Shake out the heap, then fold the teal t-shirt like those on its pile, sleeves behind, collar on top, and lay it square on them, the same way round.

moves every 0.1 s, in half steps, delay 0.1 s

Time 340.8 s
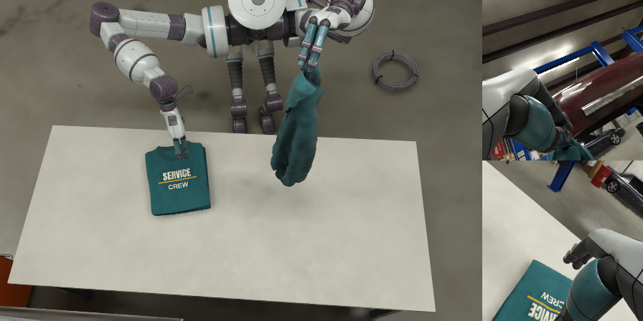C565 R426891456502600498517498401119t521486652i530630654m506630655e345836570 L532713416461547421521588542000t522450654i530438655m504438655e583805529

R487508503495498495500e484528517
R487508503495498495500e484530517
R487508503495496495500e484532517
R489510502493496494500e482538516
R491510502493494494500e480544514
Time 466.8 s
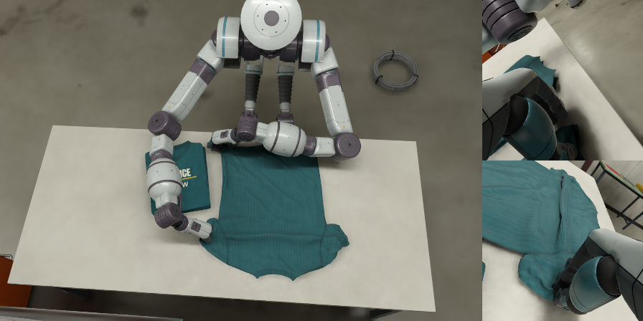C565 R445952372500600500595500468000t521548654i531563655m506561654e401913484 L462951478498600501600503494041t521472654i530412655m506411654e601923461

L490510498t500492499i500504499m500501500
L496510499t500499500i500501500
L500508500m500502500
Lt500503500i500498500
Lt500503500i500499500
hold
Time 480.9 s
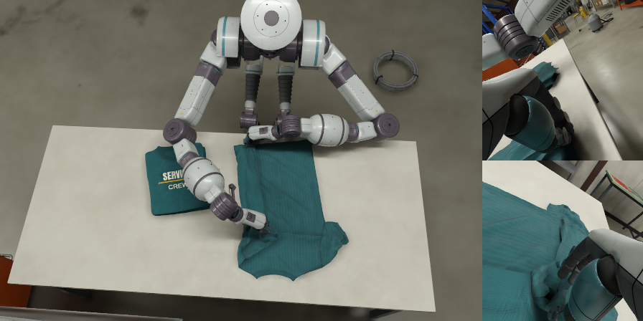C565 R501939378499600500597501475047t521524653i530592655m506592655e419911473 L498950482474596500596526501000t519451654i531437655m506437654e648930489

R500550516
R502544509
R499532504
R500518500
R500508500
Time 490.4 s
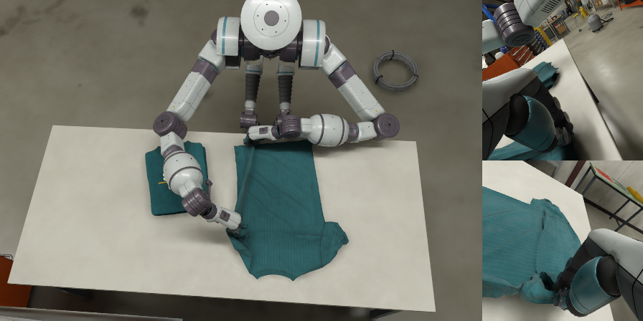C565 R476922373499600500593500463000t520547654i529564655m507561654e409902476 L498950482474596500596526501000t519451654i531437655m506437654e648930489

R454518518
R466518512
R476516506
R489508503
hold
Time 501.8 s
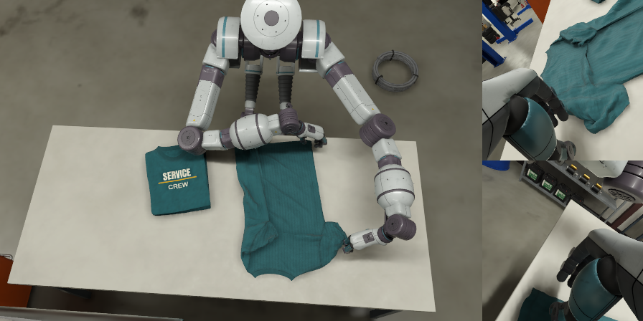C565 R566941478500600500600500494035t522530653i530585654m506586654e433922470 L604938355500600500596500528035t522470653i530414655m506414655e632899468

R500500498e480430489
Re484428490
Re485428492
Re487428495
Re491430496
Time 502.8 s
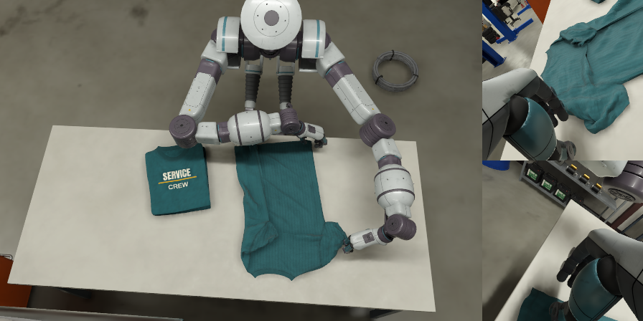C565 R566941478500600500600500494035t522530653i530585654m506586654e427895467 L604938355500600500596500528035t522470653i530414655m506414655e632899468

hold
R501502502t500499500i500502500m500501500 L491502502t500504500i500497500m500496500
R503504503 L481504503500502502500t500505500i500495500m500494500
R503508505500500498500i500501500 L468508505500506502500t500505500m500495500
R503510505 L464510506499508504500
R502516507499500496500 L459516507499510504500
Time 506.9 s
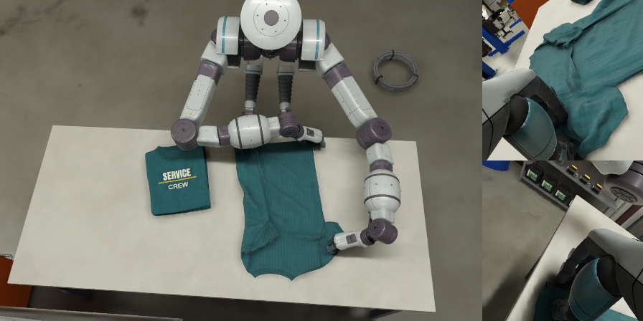C565 R567954481502600500600498493026t521534653i530581654m506581654e427904468 L590953358496600499598504518035t521471653i529415654m506416654e630909469

Rt501505499i500496500m500496500 L494508499t500495500i500504500m500505500
Rt501506499i500496500m500496500 L496508499t500495500i500504500m500505500
R502504499t500505500i500496500m500496500 L497508497t500495500i500504500m500505500
R500504498i500496500m500496500 L497508497t500494500i500504500m500505500
R500506498t500504500i500496500m500496500 L494508499t500494500i500504500m500505500
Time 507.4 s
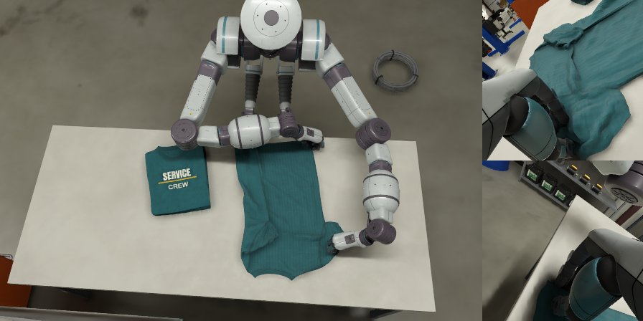C565 R567954481503600500600497493016t521539653i530576654m506575654e427904468 L589953358496600499598504518024t521466654i529420654m506423654e630909469

Rt500505500i500495500m500496500 L496508499t500494499i500504500m500505500
Rt500506500i500495500m500495500 L497508497t500494499i500504500m500505500
Rt500506500i500495500m500495500 L499508498t500494500i501504501m500505500
R502506499t500507499i500495500m500495500 Li501503500m500505500
Rt500507499i500494500m500495500 Lt500496500i500504500m500505500
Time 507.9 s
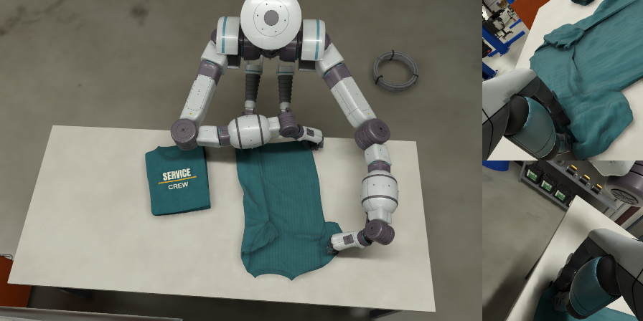C565 R567953481503600500600497493004t521544654i530569655m506568654e427904469 L587953358496600499598504518007t521457653i530428654m506432655e629909468

Rt500507500i500494500m500495500 Lt500495500i500505500m500505500
Rt500503499m500498500 Lt500494500m500505500
Rt501515495i499489496m500495498 Lt500494500i500505500
Rt503528489i499481492m501490495 Lt500493499i500506499
Rt505538484i498476489m501487493 Lt500495499i500503499
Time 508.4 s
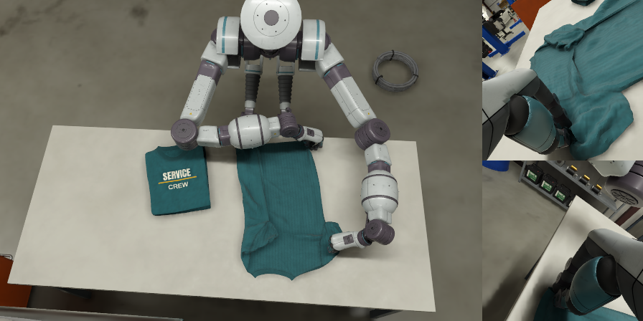C565 R568953481503600500600497493000t521546655i530564655m506564655e427904468 L587953358496600499598504518000t521453654i530432655m506437655e629909468

Rm501488494 Lt502483495i499510496m501506497
Ri496482491 Lt503472489i499517493m501510495
R500504498i497481491 Lt504464484i499523490m501512493
L504508499
hold
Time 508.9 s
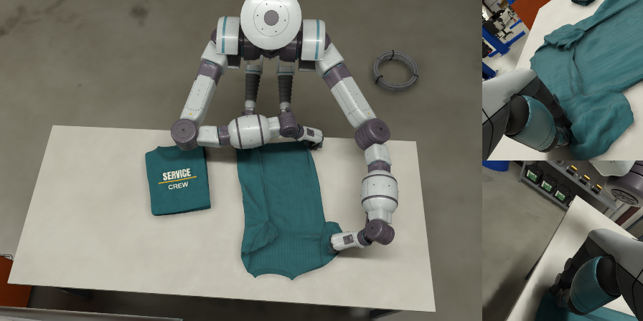C565 R568954481503600500600497493000t519548654i531560654m506563655e427904469 L587953358496600499598504518000t521451654i529433655m506439655e629909468

hold
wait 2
R500500498 L502502499
R502496499 L502496499
R502488499 L502486500
R504482501 L502478500
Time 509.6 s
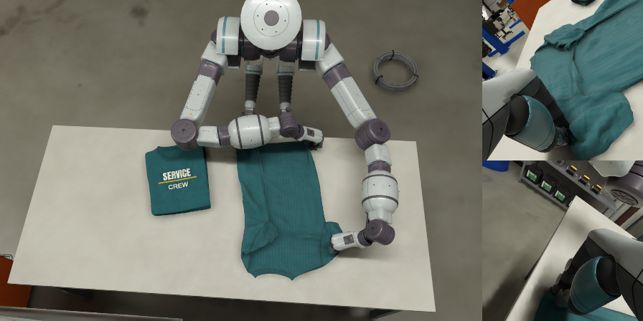C565 R568953480503600500600497493000t519548654i530560654m506563655e427904468 L588953357496600500598504518000t519451654i526433655m505439654e629909468

R504478501 L500474500
R504478501 L500474500
R502484499 L500480500
R502490500 L500486500
R502496500 L500494500
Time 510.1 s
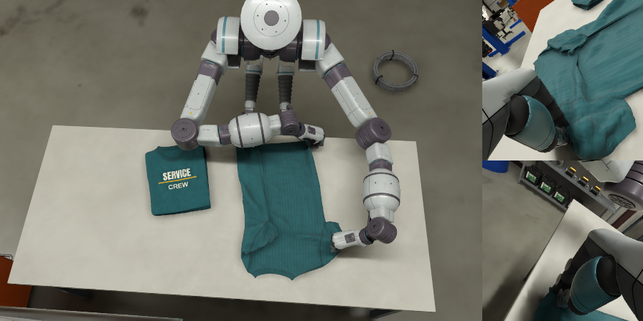C565 R568948480503600500600497493000t519548654i530560654m506563655e428901468 L588947358496600499598504518000t519451654i526433655m505439655e629906468

R500498500
L500500500
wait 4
R501500502 L500500502
hold
hold
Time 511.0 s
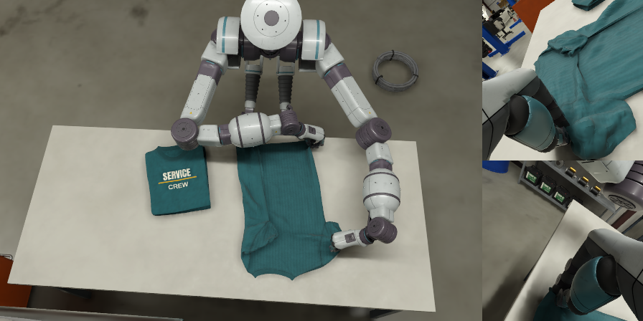C565 R569948480503600500600497493000t519548654i530560654m506563655e428901468 L588946358496600500598504518000t519451654i526433655m505439655e629906468

hold
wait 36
R494496499500500498500 L494490501500500498500
R488490499499500496500 L485478501501498494500
R481484502499502494500 L471466499502496490500
R475480502499502494500 L463460501503494486500
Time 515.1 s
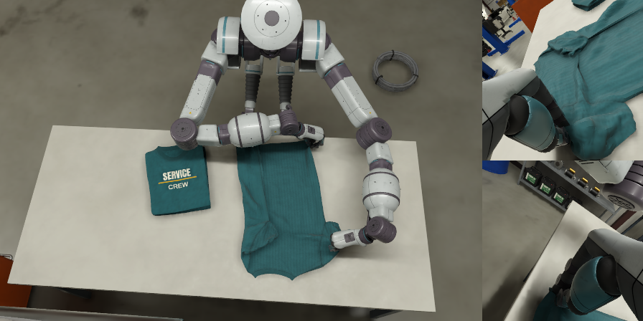C565 R568947480504600500600496493000t519548654i530560654m506563655e426901468 L587944358498600500598502519000t519451654i526433655m505439655e629905468

R473478500499502494500 L459460500501494486500
R471480499499502494500 L457462500501494488500
R471482501499502494500e459492517 L454466501502494490500e484474488
R471482501 L451466500502496492500e481472487
R469480499499500496500 L451472500502496492500
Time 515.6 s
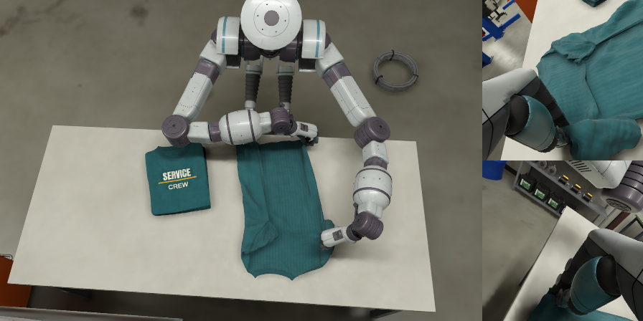C565 R561942481510599499599490492000t519548654i530560654m506563655e417901472 L577935358509600502597491524000t519451654i526433655m505439655e625899465

R467484498499500496500 L449476500502496492500
R466488498501502496500 L447484499502496492500
R466492498501502496500 L445486499501496494500
R467494500 L444488501501496494500
R467496500499500496500 L444492501502496492500
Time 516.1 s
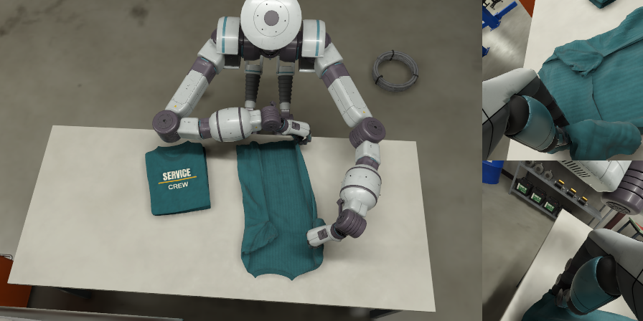C565 R553938480514599499599486491000t519548654i530560654m506563655e407900478 L564929358515599504595484527000t519451654i526432655m505439655e619895462

R465498500499502496500 L442498500502496492500
R463502499501502496500 L442504500502496492500e465488485
R463506499501502496500 L442508500502496492500e464490487
R465508500 L444510501501496494500e464492487
R467510500499500496500 L444516501503496495500
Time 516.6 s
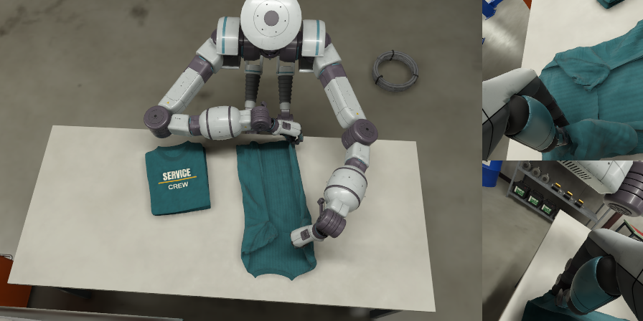C565 R544938480517598498598483490000t519547654i530560654m506563655e397902485 L549929359522597507593477530000t519451654i525433655m505439655e609892458

R467514500499500496500 L449522500502496492500
R469520499499502496500 L451530500502496492500
R471522499501502496500 L455534499502496492500
R475526500501502496500 L461540499502496492500
R478528499499502496500e472514528 L465544500502496490500
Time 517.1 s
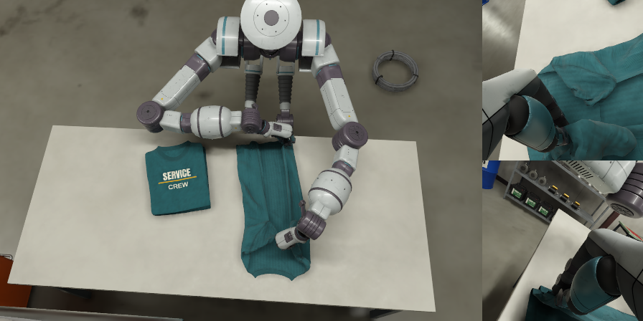C565 R537942480521598497597479489000t519547654i530560654m506563655e387906493 L536935359527596510590471532000t519451654i525432655m505439655e599893455

R484530500499502496500e475516525 L471548501504496491500
R487530501499502494500e482520524 L480550499504496491500
R494526501 L488542499501496494500
R496520499 L496532501501496496500
R498510500 L500516500500498498500
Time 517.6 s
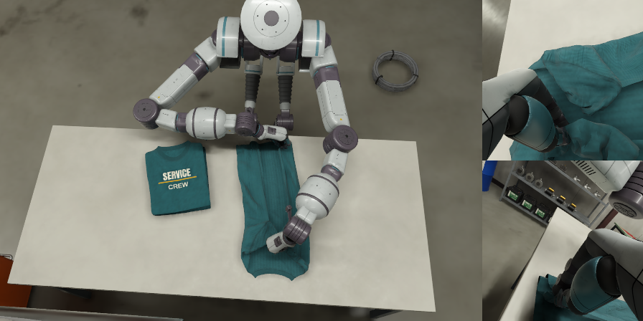C565 R533949480525597497596474487000t519547654i530560654m506563655e382910499 L530946359534593514586463535000t519451654i525432655m505439655e591897454

R500504500
hold
hold
hold
L496500501
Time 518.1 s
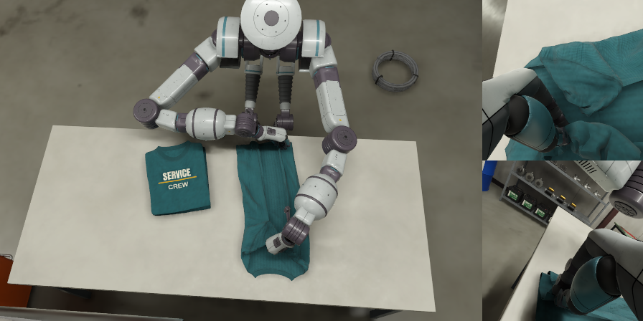C565 R533950480525597497596474487000t519547654i530560654m506563655e382911500 L530948359535593514586462535000t519451654i525432655m505439655e590898454

R500502500 L491498502
R502502500 L483498502
R502504500500500498500 L481498502
L479498503
R500504500 L481498503
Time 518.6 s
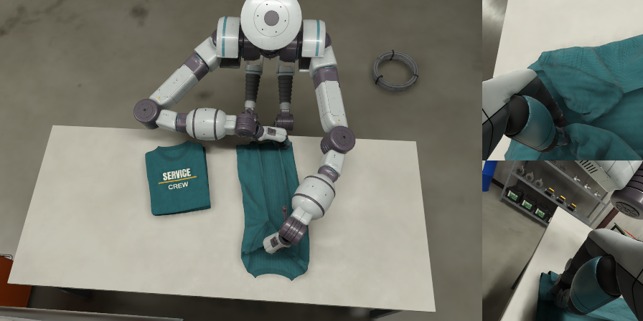C565 R533951480526597497596474487000t519547654i530560654m506563655e382912500 L527948360535593514586462535000t519451654i525432655m505439655e588898454

L483498502
R502502500 L489498502
L494498501
hold
hold
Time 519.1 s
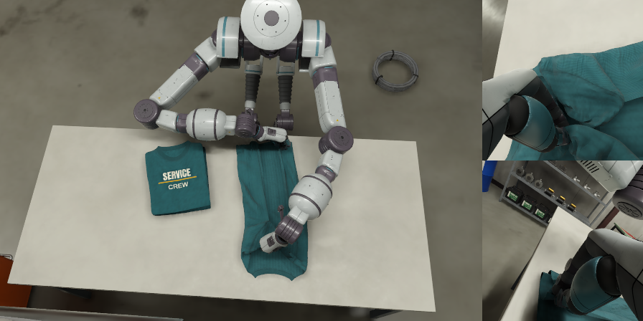C565 R533951480526597497596474487000t519547654i530559654m506563655e382912500 L524948360535593514586462535000t519451654i525432655m505439655e586897454

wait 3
R500498500t506534485i499482491m501489494 L500498500t506467485i503522490m502510494
Rt505520492i499494497m500499497 L500496500t504482492i504512494m501500497
R500498500t503497498i500513501m500513500 Lt502504498i503491500m500484501e500490498
Rt503484500i501522501m500515499 L500498500t500518500i500483501m499476502
Rt504481501i501521501m500516500 Lt500521500i500483500m500480500
Rt501485501i500515500m500512501 Lt500516501m500490499
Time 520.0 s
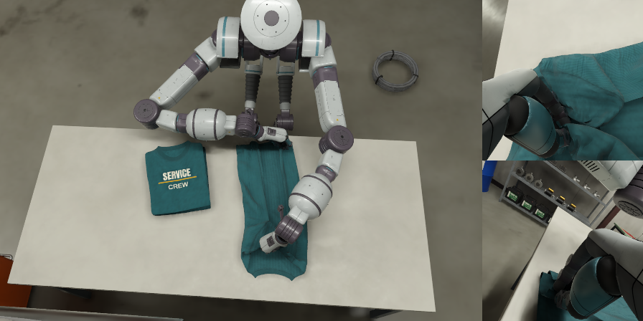C565 R533951480526596497596474487007t521545652i529571655m506573654e382912500 L524947360535593514586462535009t521454652i530425655m506425655e586896453

Rt500495500i500505500m500506501 Lt500505500i500497499m500498499
Ri500501499
Lt500499500
hold
hold
R498476500t500498500i500503500m500503500 L500478500t500503500i500497500m500497500
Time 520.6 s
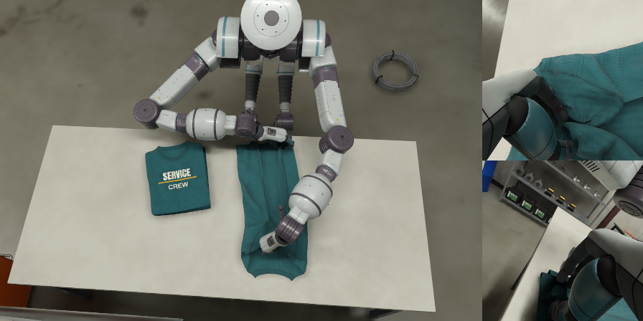C565 R533951480526596497596474487033t522531653i530584654m506584655e382912500 L524947360535593514586462535033t521469653i530415654m506415655e586896453

R497452497t500494500i500506500m500506500 L500454500t500506500i500494500m500494500
R491426494500504502500m500506500e493454494 L500430500500498500500
R484418490500510502500e492444498 L502428500498494501500
R475424475503520503500t500499500 L505442497495486503500
R469440459505528503500 L512464495495480505500
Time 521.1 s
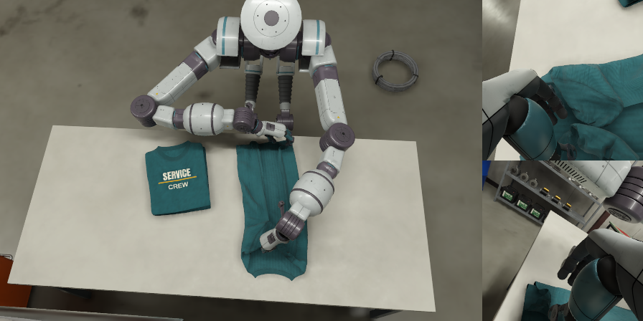C565 R531936479525597495595475483044t521526653i530590654m506590655e381904499 L524934360534593514585463538044t521474653i530409654m506410655e586890453

R461452439505534503500 L519478490495476505500
R455458425505534503500 L523482489492476506500
R450464418505532503500e484468517 L525484490492478506500
R451468416503530505500 L528486488493480504500
R452472412503528505500 L526488486495482505500
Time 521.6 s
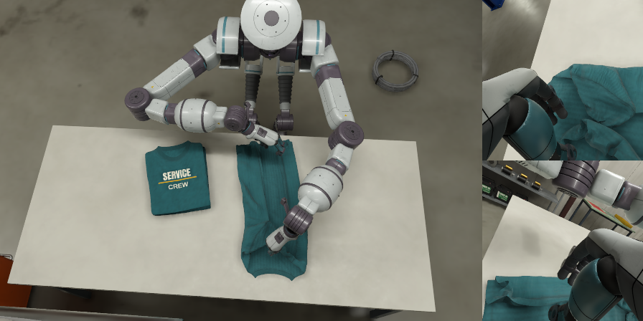C565 R520925462521598494587479455044t521525653i530590654m506591655e376895503 L529928357526595515577470556045t521474653i530409654m506409655e595889454

R452476410503528505500 L526490486495482505500
R454480409503528503500e500480500 L526494486495482505500
R457482407503526503500 L526494486493482504500
R457484405503526505500 L528494486493482504500
R459488406503528505500 L524494485493482504500e529492507
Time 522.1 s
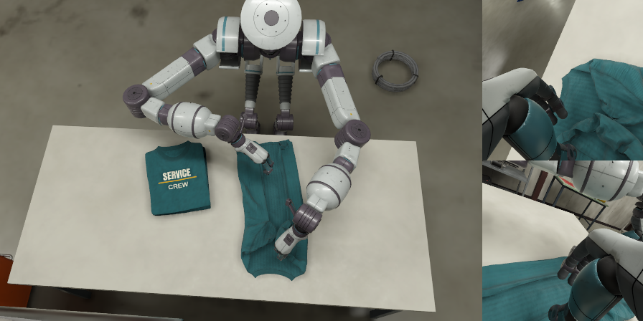C565 R507919438516598494574484435044t521525653i530590654m506591655e375890504 L535926354520597513568476570045t521474653i530409654m506409655e602889456

R462490404503530505500 L527496484495480503500e525494508
R464494403503530505500e520486476 L525496483495480505500
R467496401501530504500e525484473 L520500484493480504500
R471500400503530505500e530486468 L520502484493480504500
R475502399503530505500e538488462 L518502484493480504500
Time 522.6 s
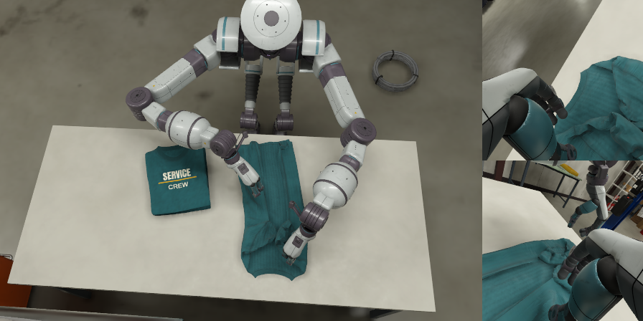C565 R498917416512599494558488419044t521525653i530590654m506591655e380888498 L540925350515598512557482580045t521474653i530409654m506409655e608889458

R477508400503528505500e543492459 L518506484495482505500
R480512398501528504500e545494460 L519506482493482504500
R480514396501528504500e547494460 L519506482493482504500
R484518397501528504500e554496456 L516508483493482504500
R485522400501526504500e556498456 L514512485495482505500
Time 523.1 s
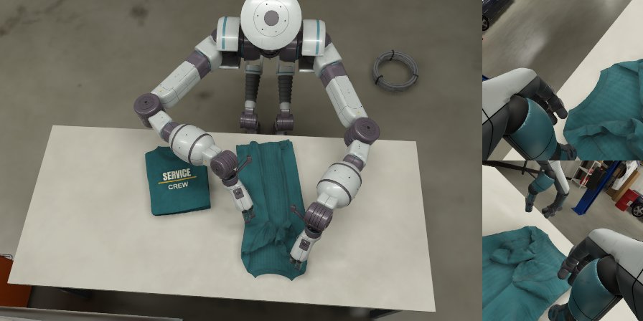C565 R492919390507600496536493407044t521526653i530590654m506591655e390885488 L545926345509599508543489590045t521474653i530409654m506409655e612890459

R488526398501526504500e563500454 L514514483495482505500
R488528398501526504500e567500455 L514514483495482505500
R492530399503526505500e575502453 L514514483493482504500
R493532402501526504500e579502454 L513516482493482504500
R497536403501526504500e585506455 L512520484493484502500
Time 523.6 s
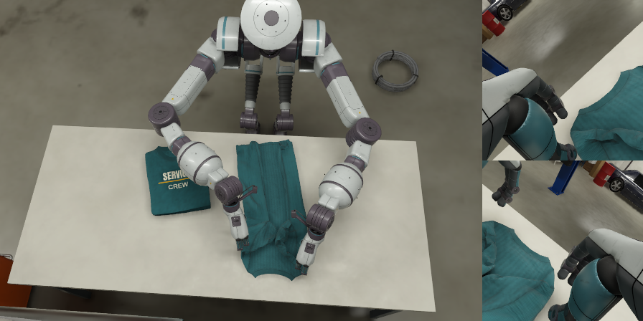C565 R487926362503600499511499401044t521526653i530590654m506591655e407885477 L549930340503600504526496596045t521474653i530409654m506409655e614892460

R499538405501524504500e593506455 L510518484495484503500
R500534424501520506500 L507516487495488503500
R501524445499514504500 L505510489498490501500
R502512474 L503506497
hold
